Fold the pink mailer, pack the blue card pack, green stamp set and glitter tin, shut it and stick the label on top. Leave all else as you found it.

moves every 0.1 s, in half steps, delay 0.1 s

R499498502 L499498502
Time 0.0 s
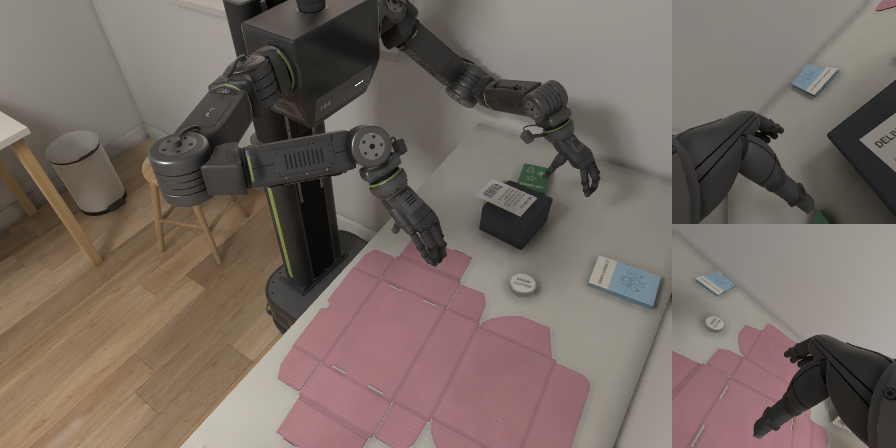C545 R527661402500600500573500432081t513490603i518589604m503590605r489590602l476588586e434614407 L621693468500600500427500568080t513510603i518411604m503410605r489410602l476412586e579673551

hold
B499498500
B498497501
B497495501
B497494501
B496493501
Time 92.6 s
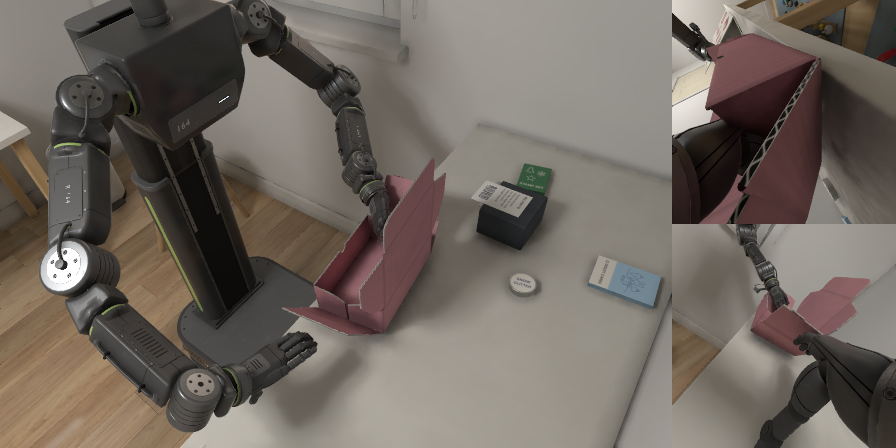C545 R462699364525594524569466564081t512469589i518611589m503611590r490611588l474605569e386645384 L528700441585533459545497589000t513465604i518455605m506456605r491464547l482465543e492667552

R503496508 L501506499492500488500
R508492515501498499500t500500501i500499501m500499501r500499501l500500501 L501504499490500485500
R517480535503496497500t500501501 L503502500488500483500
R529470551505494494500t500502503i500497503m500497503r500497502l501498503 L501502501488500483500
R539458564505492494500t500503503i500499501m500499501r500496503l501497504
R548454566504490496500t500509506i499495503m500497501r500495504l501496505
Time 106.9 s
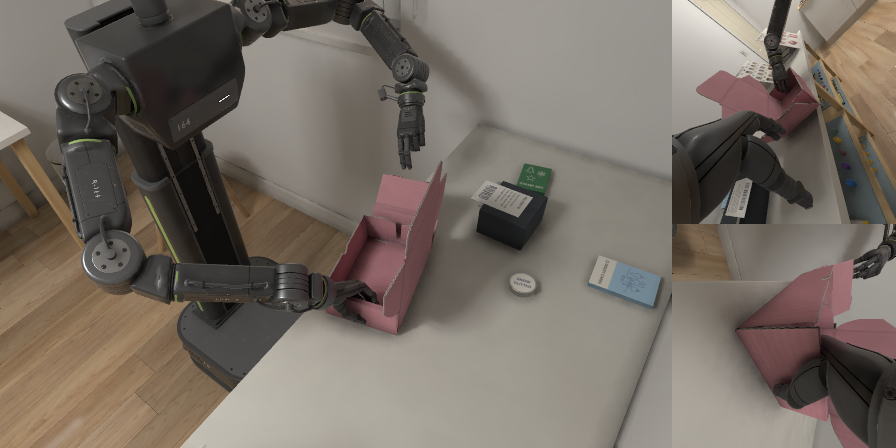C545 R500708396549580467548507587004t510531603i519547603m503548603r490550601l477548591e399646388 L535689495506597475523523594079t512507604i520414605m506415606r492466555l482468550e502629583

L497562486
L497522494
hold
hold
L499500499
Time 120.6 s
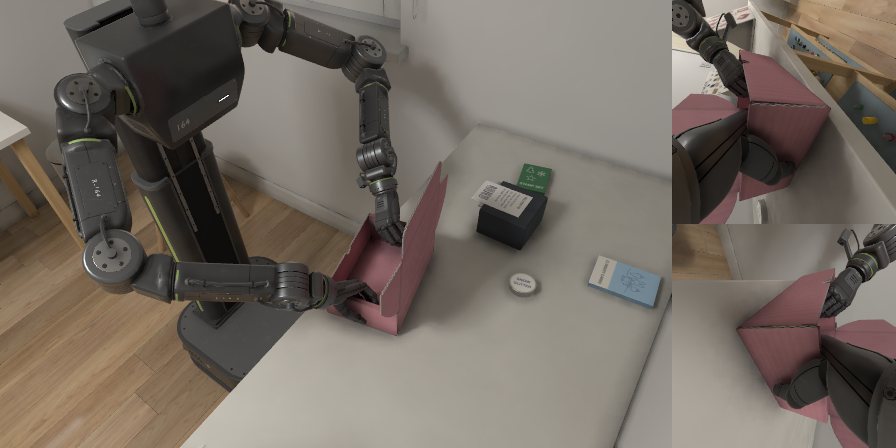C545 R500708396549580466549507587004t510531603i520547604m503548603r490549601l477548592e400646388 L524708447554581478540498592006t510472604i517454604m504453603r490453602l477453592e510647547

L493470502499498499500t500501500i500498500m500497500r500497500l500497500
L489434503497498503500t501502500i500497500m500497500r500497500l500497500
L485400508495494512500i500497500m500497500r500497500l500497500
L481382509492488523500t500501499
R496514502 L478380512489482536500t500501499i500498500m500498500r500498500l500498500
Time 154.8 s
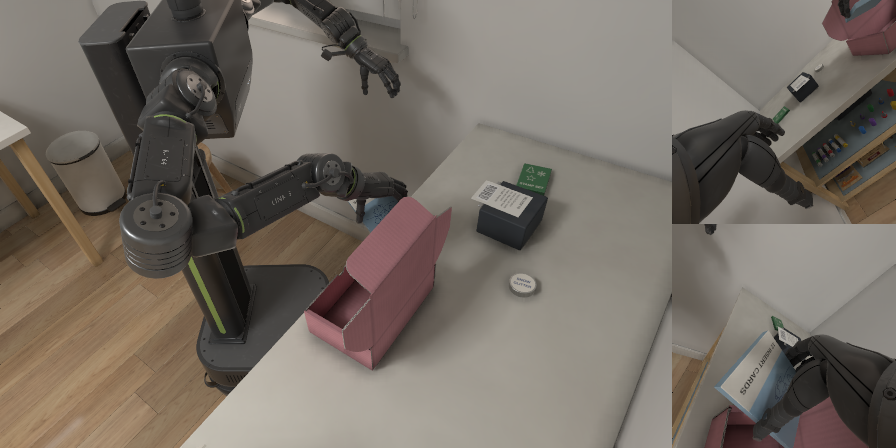C545 R509670434516598507589482542080t512488603i518580605m503581605r490576601l477575592e425617374 L520672546516598487425521563079t513506604i517415605m503415605r489415602l477418589e454621628

B493510462
B495508471
B496505481
B498503490
B500500493
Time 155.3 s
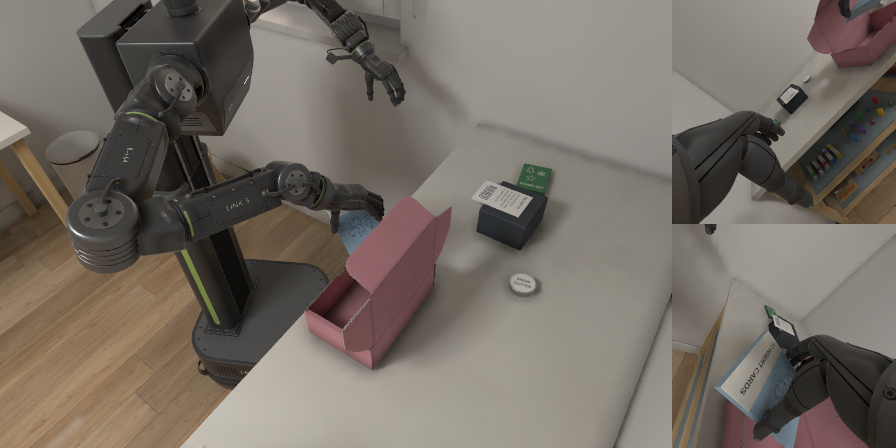C545 R500670429517598506593482533080t512488603i518580605m503581605r490576601l477575592e410617377 L521672539514598485432521570079t513506604i517415605m503415605r489415602l477418589e463621627

B505497486
B510494471
B514491456
B517488444
B520486435
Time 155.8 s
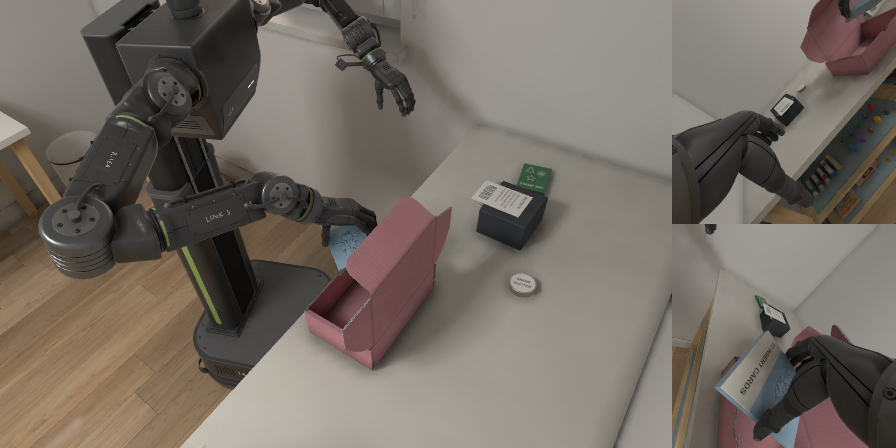C545 R494670414517598504596483521080t512488603i518580605m503581605r490576601l477575592e399617373 L529672521512598483441521578079t513506604i517415605m503415605r489415602l477418589e482621615

B522484429
B523484428
B522485430
B520486435
B517488444
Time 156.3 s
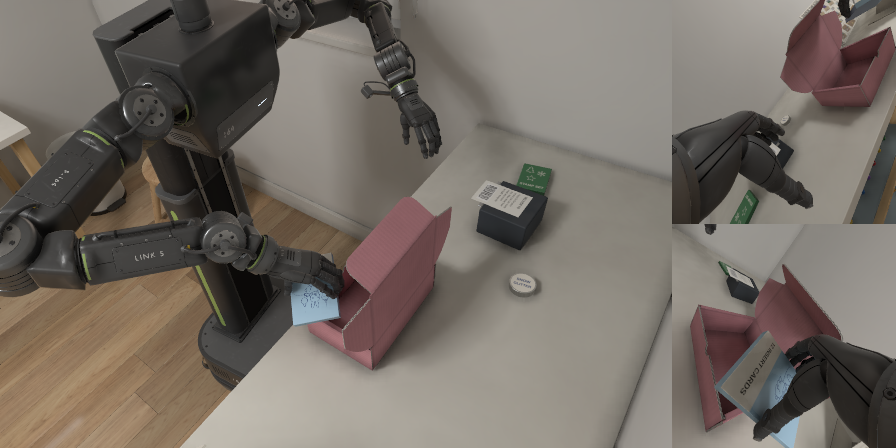C545 R476671383517598499598482496080t512488603i518580605m503581605r490576601l477575592e373616369 L537672478508598481463520591079t513506604i517415605m503415605r489415602l477418589e516621581

B514491457
B510494471
B505497486
hold
Rt500517504
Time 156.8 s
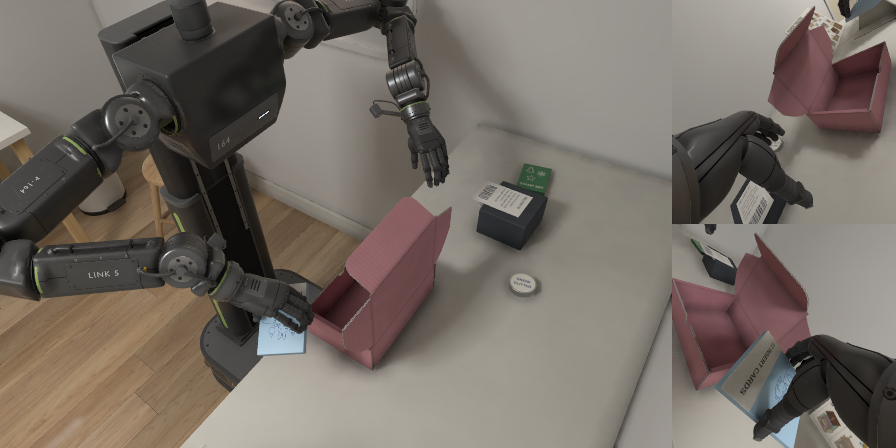C545 R467671373517598498597482486080t512488603i518580605m503581605r490576601l477575592e364616369 L537672462506598480472520594079t513506604i517415605m503415605r489415602l477418589e526621567

hold
hold
hold
hold
hold
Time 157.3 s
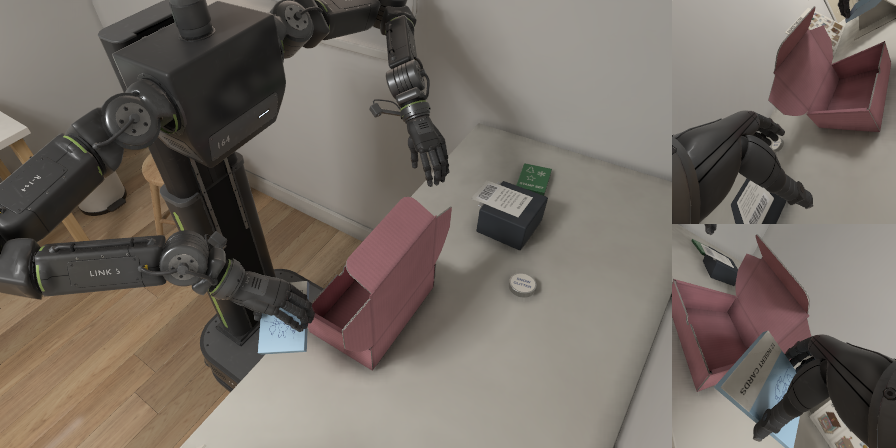C545 R468671374517598498598482487080t512488603i518580605m503581605r490576601l477575592e364617369 L538672462506598480472521594079t513506604i517415605m503415605r489415602l477418589e526621567

hold
R517504523492480500500
R534512542485458502500
R548518557479444502500
R549518562479440502500
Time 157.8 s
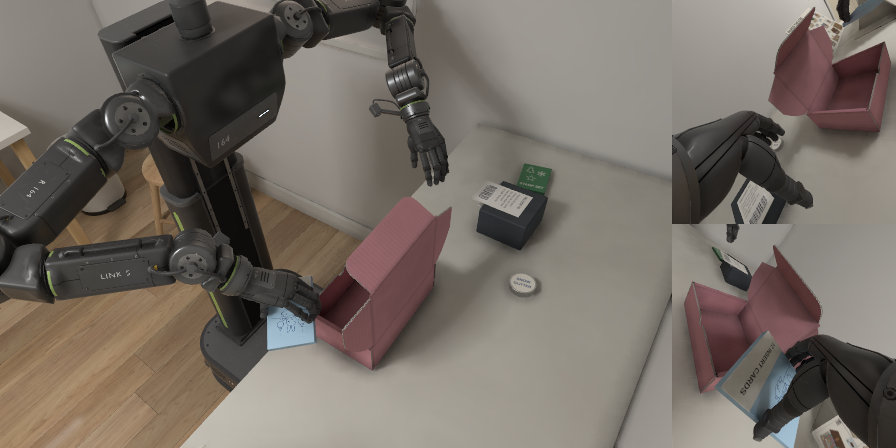C545 R473672379517598494598483507080t512488603i518580605m503581605r490576601l477575592e369623367 L537672462506598480472521594079t513506604i517415605m503415605r489415602l477418589e526621567

R548516563477440501500
R548516563477440501500
R548516563477440501500
R549518562476438502500
R552518559476438502500
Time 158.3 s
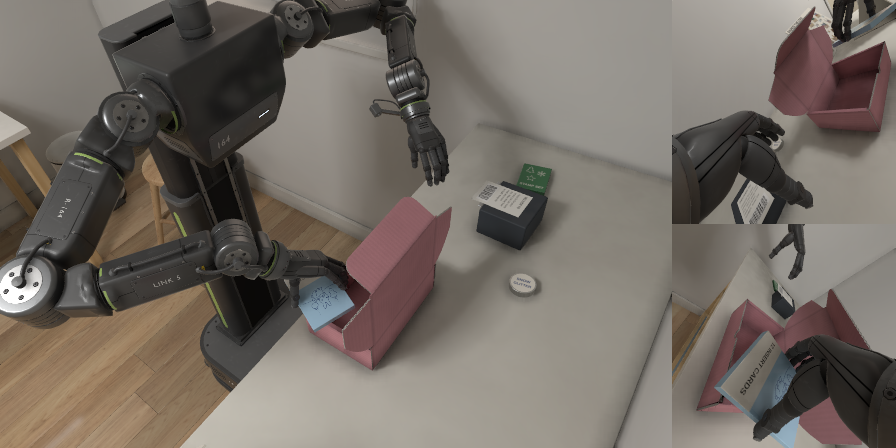C545 R484677393521597485584490553080t512488603i518580605m503581605r490576601l477575592e385635364 L538672462506598480472521594079t513506604i517415605m503415605r489415602l477418589e526621567

R555518556479442502500
R557518550483452501500
R561518543486464501500
R564522534492480500500
R562530527
